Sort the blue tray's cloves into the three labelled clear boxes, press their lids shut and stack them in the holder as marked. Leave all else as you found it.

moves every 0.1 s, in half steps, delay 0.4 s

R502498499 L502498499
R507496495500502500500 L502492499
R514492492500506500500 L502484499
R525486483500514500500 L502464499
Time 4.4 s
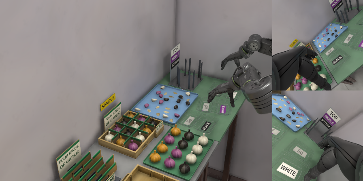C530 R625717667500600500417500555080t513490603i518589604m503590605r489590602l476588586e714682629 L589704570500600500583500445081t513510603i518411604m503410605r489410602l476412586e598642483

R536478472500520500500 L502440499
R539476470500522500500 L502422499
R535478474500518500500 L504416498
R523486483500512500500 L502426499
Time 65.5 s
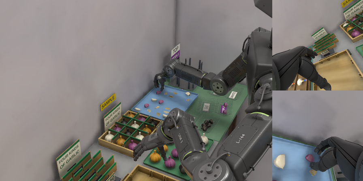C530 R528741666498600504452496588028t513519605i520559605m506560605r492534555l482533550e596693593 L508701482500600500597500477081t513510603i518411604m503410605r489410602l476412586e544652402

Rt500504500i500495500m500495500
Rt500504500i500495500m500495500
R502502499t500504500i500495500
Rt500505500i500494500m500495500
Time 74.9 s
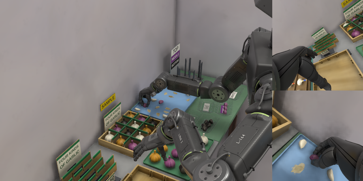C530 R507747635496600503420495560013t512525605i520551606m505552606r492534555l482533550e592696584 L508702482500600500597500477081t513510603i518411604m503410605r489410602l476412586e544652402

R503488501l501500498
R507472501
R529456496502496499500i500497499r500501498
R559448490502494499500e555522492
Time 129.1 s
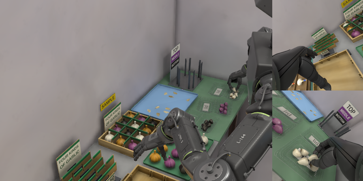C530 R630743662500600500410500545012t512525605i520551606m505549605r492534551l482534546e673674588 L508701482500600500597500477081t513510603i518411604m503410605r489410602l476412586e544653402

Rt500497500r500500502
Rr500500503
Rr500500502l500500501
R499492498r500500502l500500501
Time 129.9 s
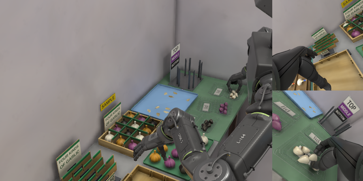C530 R631745662500600500412500547024t512521605i520557606m505557605r492534554l482534547e673675588 L508701482500600500597500477081t513510603i518411604m503410605r489410602l476412586e544653402

R501464497
R501478497e502498495
Re498504496
hold
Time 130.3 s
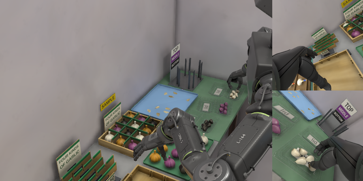C530 R631740662500600500412500547023t512521605i520557606m505557605r492534556l482533549e674673587 L508701482500600500597500477081t513510603i518411604m503410605r489410602l476412586e544653402

hold
hold
hold
Rt508504500i500508501m500503501
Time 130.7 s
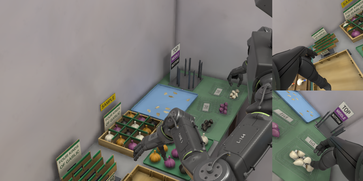C530 R631736662500600500412500547023t512521605i520557606m505557605r492534556l482533550e676672587 L508701482500600500597500477081t513510603i518411604m503410605r489410602l476412586e544652402

Rt530517495i501525499m500515503r500498508l500499503
Rt542534483i502547489m500543499r497515536l498503520
Rt536547469i501549481m499556489r494557543l491528537
Rt508551462i501539477m498554478r493584519l486564524
Rt493537470i500520485r496572495l486567502
Rt494517485i500506495m499509493l490539491
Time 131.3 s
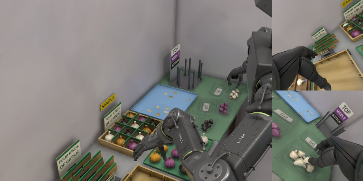C530 R631736662500600500412500547027t530529604i521572606m505566608r492533560l482532552e676672587 L508701482500600500597500477081t513510603i518411604m503410605r489410602l476412586e544653402

Rt497504497i498494506m500496503r500512491
Rt498491506i493472520m500468517r501491506l500498502
Rt491479511i492446523m500430505r503448514l503475510
Rt481468508i494437515m501421476r506420490l510444499
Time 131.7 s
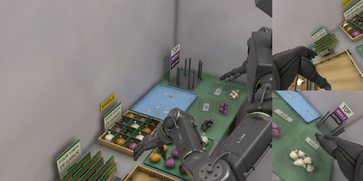C530 R631736662500600500412500547027t552583565i522619584m503626589r485613590l468594580e676672587 L508701482500600500597500477081t513510603i518411604m503410605r489410602l476412586e544653402

Rt472461498i498451504m502444458r505430463l513440475
Rt478472494i501470497r505465457l507460465
Rt486482496l504488475
Rt495495497i500494498m500499496l503500489
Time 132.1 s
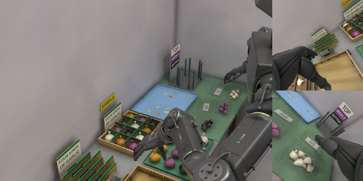C530 R631736662500600500412500547000t545572573i515582606m503574604r487587600l470584585e676672587 L508701482500600500597500477081t513510603i518411604m503410605r489410602l476412586e544653402

R500498500t497498498r500500497l501501495
R491498504499500498500t499498499i500498499
R477498508498500494500t498498499i500499500
R453496518493500488500
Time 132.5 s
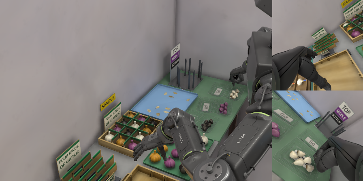C530 R631736662500600500412500547000t520539569i515543606m505537563r492534558l480532554e676672587 L508701482500600500597500477081t513510603i518411604m503410605r489410602l476412586e544653402

R426494530490500482500
R401494538485500476500
R388496543484500472500
R389504541486500471500
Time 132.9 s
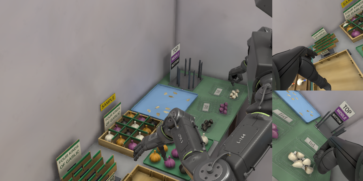C530 R629736663502600499412502547000t518537568i514541605m505536563r492534556l481533550e675671588 L508701482500600500597500477081t513510603i518411604m503410605r489410602l476412586e544653402

R399514539486500473500
R424520530491500478500
R450518521493500483500
R476510510
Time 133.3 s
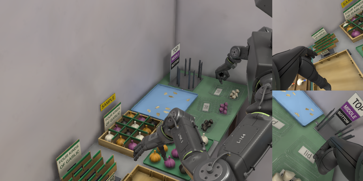C530 R612736670517598490413519546000t517537567i514540605m505536563r492534556l481533550e666669603 L508701482500600500597500477081t513510603i518411604m503410605r489410602l476412586e544653402

hold
R499500498
hold
hold
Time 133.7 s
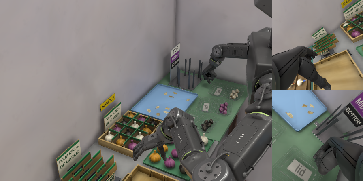C530 R599740675530594484417534544000t517537567i514540605m505536563r492534556l481533550e650667616 L507702483500600500597500477081t513510603i518411604m503410605r489410602l476412586e544653402

R499510498
R501522497
R503532497
R507538495
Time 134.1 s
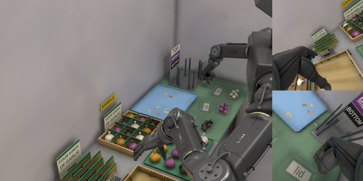C530 R599740675530594484417534544000t517537567i514540605m505536563r492534556l481533550e648667617 L508701482500600500597500477081t513510603i518411604m503410605r489410602l476412586e544653402

R508532494
R510522493
R512508493
R514500492
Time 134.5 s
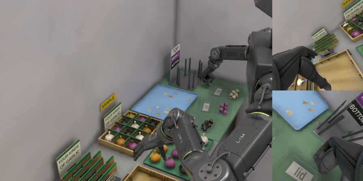C530 R599744675530594484417534544000t517537567i514540605m505536563r492534556l481533550e646669617 L508701483500600500597500477081t513510603i518411604m503410605r489410602l476412586e544653402

R510488493
R505480496
R503466497
R503454497
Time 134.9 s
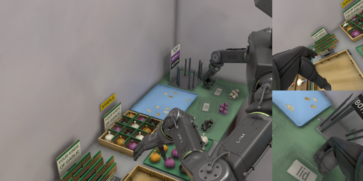C530 R600748674530594484417534544000t517537567i514540605m505536563r492534556l481533550e645671616 L508701483500600500597500477081t513510603i518411604m503410605r489410602l476412586e544653402

R510442493
R518436490e541464500
R528434484
R535436481
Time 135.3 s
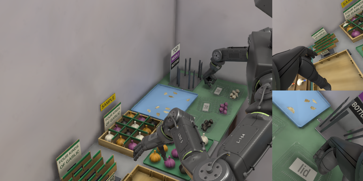C530 R601744674530594484417534544000t517537567i514540605m505536563r492534556l481533550e648669616 L508701483500600500597500477081t513510603i518411604m503410605r489410602l476412586e544653402

R542444476
R547452473
R549462473
R550470474e540502466
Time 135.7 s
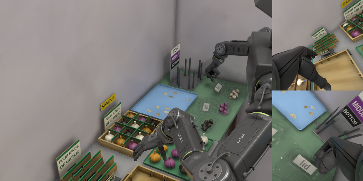C530 R604734672530594484417534545000t517537567i514540605m505536563r492534556l481533550e655664615 L508701483500600500597500477081t513510603i518411604m503410605r489410602l476412586e544653402

R543480477e531510465
R533488481e520516470
R508496494
R483502507
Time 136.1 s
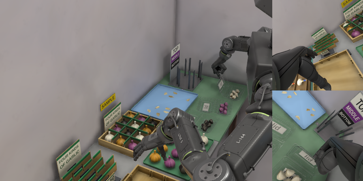C530 R612726668530594484417534544000t517537567i514540605m505536563r492534556l481533550e664661611 L508701482500600500597500477081t513510603i518411604m503410605r489410602l476412586e544653402

R468512516
R464520518
R479526511
R494526502
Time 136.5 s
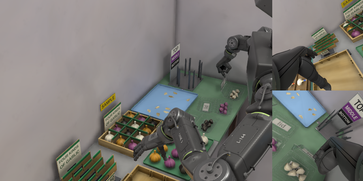C530 R616724665530594484417534544000t517537567i514540605m505536563r492534556l481533550e668663606 L508701482500600500597500477081t513510603i518411604m503410605r489410602l476412586e544653402

R514516492
R526504485503502501500
R534492479505502507500
R542488476508500514500
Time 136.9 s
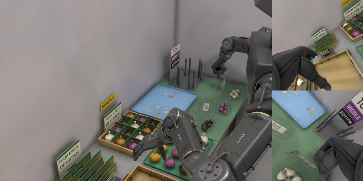C530 R611728668530594483417534544000t517537567i514540605m505536563r492534556l481533550e663664609 L507702483500600500597500477081t513510603i518411604m503410605r489410602l476412586e544653402

R551488472510500519500e545524433
R555494470511500521500e540536420
R557502469511500521500e533538419
R555512470511500521500
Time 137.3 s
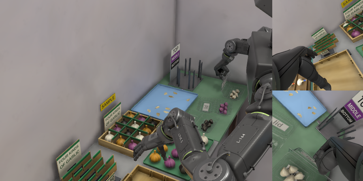C530 R615729666528595485417532546000t517537567i514540605m505536563r492534556l481533550e665665606 L508701483500600500597500477081t513510603i518411604m503410605r489410602l476412586e544653402

R551520472510500519500
R547526473510500519500
R541530478510500519500
R532530482511500521500
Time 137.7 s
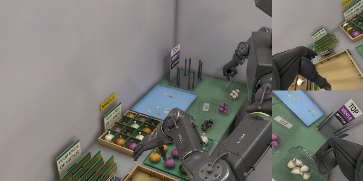C530 R625728661514599493413516547000t517537567i514540605m505536563r492534556l481533550e674671590 L508701482500600500597500477081t513510603i518411604m503410605r489410602l476412586e544653402

R523528488511500521500
R518526490510500519500
R512524493508500514500
R510522493
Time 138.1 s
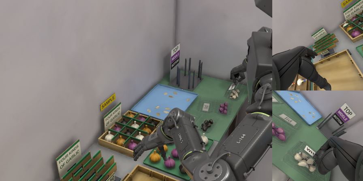C530 R631733657503600498412504548000t517537567i514540605m505536563r492534556l481533550e676674582 L508701482500600500597500477081t513510603i518411604m503410605r489410602l476412586e544653402

R505520496
R504516498
R504518498i500501500
R504520498
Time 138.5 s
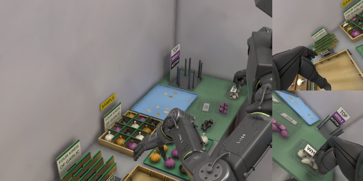C530 R634737656493600504412492547000t517537567i514540605m505536563r492534556l481533550e674679576 L508701482500600500597500477081t513510603i518411604m503410605r489410602l476412586e544653402

R504522498
R502516499i500501500
R502508499i500501500
R502498499
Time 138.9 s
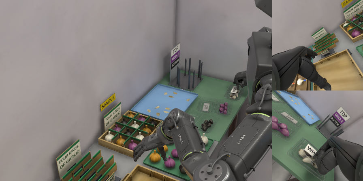C530 R634739656492600505412490547000t517537567i515539604m505536563r492534556l481533550e673680575 L508702482500600500597500477081t513510603i518411604m503410605r489410602l476412586e544653402

R502484499
R502470499i500502501
R501464497i500501500
R501468497i500502501
R501480497i499502501
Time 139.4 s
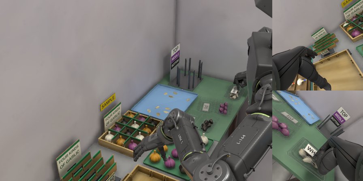C530 R634739656492600505412491547000t517536568i515538604m505536563r492534556l481533550e673680575 L508702482500600500597500477081t513510603i518411604m503410605r489410602l476412586e544653402

hold
hold
R500498500
hold
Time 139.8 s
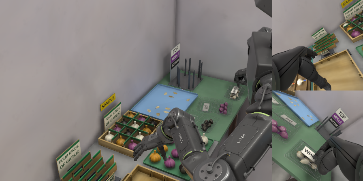C530 R634734656492600504412491547000t517537568i515539604m505536563r492534556l481533550e675678575 L508701482500600500597500477081t513510603i518411604m503410605r489410602l476412586e544653402

R497498499i500501500
R487500495499500498500
R469500489498498494500
R437502479495494489500i500501501
R406502468493492483500i500501500
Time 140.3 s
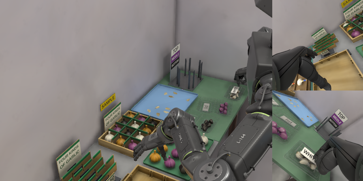C530 R634733656492600504412491547000t517537567i515540604m505536563r492534556l481533550e676678575 L508701482500600500597500477081t513510603i518411604m503410605r489410602l476412586e544653402

R383502461491490480500
R373502456490490476500i500502501
R367500454490488476500i500499500
R367502454490488476500i500499500
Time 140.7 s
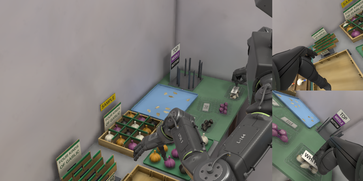C530 R629733654495600503412495546000t517537568i515538604m505536563r492534556l481533550e676678575 L508701482500600500597500477081t513510603i518411604m503410605r489410602l476412586e544653402

R367502454491488478500i499500500
R368506456491490478500i500501500
R375514457491490478500e418504583
R388522463491490480500e418490589
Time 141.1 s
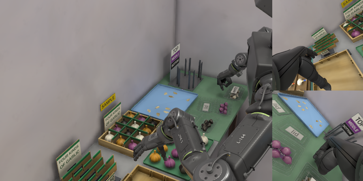C530 R608734647509600497409510541000t517537567i515540605m505536563r492534556l481533550e672679583 L508701482500600500597500477081t513510603i518411604m503410605r489410602l476412586e544653402

R418526472493492483500e434480576
R448524481493494490500e449488550
R476516489496498495500e471494523
hold
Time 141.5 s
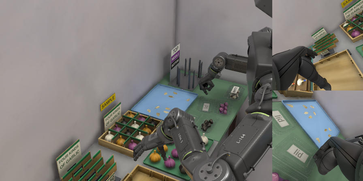C530 R585735639524597492409525534000t517537567i515539604m505536563r492534556l481533550e659682596 L507701482500600500597500477081t513510603i518411604m503410605r489410602l476412586e544653402

R498500496500500500500
hold
hold
R502512499
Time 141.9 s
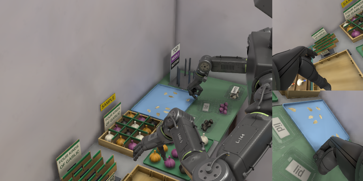C530 R574739635533594490410534529000t517537567i515540604m505536563r492534556l481533550e649679607 L507701483500600500597500477081t513510603i518411604m503410605r489410602l476412586e544653402

R504526498
R506536498
R507538497
R507532497
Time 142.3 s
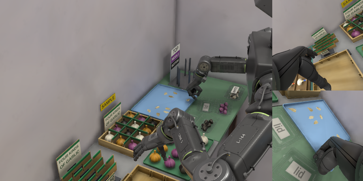C530 R574740635533594490411534529000t517537567i515540604m505536563r492534556l481533550e649679607 L508701482500600500597500477081t513510603i518411604m503410605r489410602l476412586e544652402

R511522495
R513510495
R514500496
R509490496
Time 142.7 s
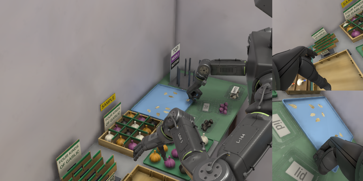C530 R574745635533594490411534529000t517537567i515540604m505536563r492534556l481533550e648681606 L508701482500600500597500477081t513510603i518411604m503410605r489410602l476412586e544652402

R506480498
R504468498
R504456498
R511442495
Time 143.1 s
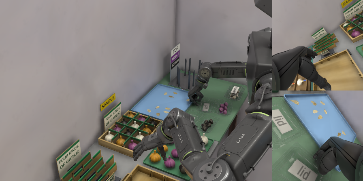C530 R576748634533594490411534529000t517537567i515540604m505536563r492534556l481533550e649681604 L508701482500600500597500477081t513510603i518411604m503410605r489410602l476412586e544652402

R521436493e530464515
R531434491e541450520
R538438488e544452512
R546446485
